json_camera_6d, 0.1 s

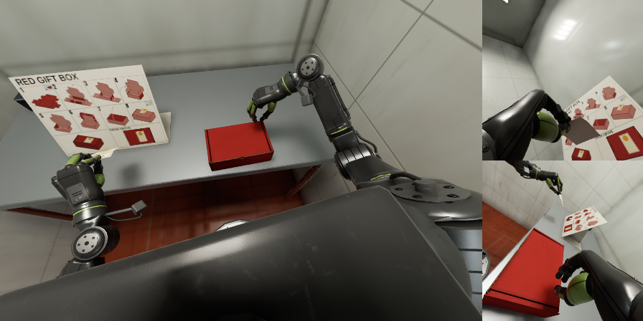R 66 -159 604, -14 48 87, -99 -5 -13, 10, tips 15 34 124, 24 59 125, 6 60 125, -10 40 66, -22 39 60. L -411 -1 452, -41 -50 76, 20 77 61, 0, tips 15 -39 124, 23 -49 125, 7 -52 125, -10 -42 57, -22 -41 52. Base. Head -15 61. Camera 1396, 0 -48 -88
{"right": {"position": [0.066, -0.159, 0.604], "rotation": [0.018, 0.877, -0.481, -0.990, -0.052, -0.131], "gripper": 0.010, "thumb": [0.015, 0.034, 0.124], "index": [0.024, 0.059, 0.125], "middle": [0.006, 0.060, 0.125], "ring": [-0.010, 0.040, 0.066], "little": [-0.022, 0.039, 0.060]}, "left": {"position": [-0.411, -0.001, 0.452], "rotation": [0.892, -0.399, 0.213, 0.199, 0.768, 0.609], "gripper": 0.000, "thumb": [0.015, -0.039, 0.124], "index": [0.023, -0.049, 0.125], "middle": [0.007, -0.052, 0.125], "ring": [-0.010, -0.042, 0.057], "little": [-0.022, -0.041, 0.052]}, "base": [0.000, 0.000, 0.000], "head": [-0.268, 1.071]}

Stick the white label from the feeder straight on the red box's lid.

{"right": {"position": [0.066, -0.159, 0.604], "rotation": [0.017, 0.877, -0.481, -0.990, -0.053, -0.132], "gripper": 0.010, "thumb": [0.015, 0.034, 0.124], "index": [0.024, 0.059, 0.125], "middle": [0.006, 0.060, 0.125], "ring": [-0.010, 0.040, 0.066], "little": [-0.021, 0.039, 0.060]}, "left": {"position": [-0.361, -0.014, 0.462], "rotation": [0.907, -0.371, 0.198, 0.185, 0.775, 0.604], "gripper": 0.000, "thumb": [0.016, -0.046, 0.121], "index": [0.023, -0.049, 0.125], "middle": [0.006, -0.049, 0.124], "ring": [-0.010, -0.041, 0.058], "little": [-0.021, -0.042, 0.052]}, "base": [0.000, 0.000, 0.000], "head": [-0.265, 1.070]}
